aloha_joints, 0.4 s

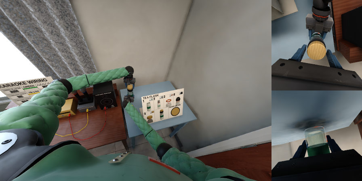R joints 17 -5 -47 75 -45 -52 66, 784 200 800, 88 1 -47, -1 100 0, 64. L joints 58 41 -75 95 64 -85 48, 782 200 952, 0 0 -100, 7 100 0, 69. Torso joints 900. Base. Camera 141 20 1656, 65 12 -75, 18 -98 0
[1.005, 0.709, -1.311, 1.659, 1.125, -1.484, 0.842, 0.63, 0.288, -0.091, -0.823, 1.304, -0.794, -0.902, 1.157, 0.58, 0.900, 0.000, 0.000, 0.000]

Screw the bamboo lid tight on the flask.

[0.978, 0.701, -1.272, 1.655, 1.112, -1.505, 1.201, 0.44, 0.289, -0.092, -0.823, 1.303, -0.792, -0.904, 1.154, 0.47, 0.900, 0.000, 0.000, 0.000]
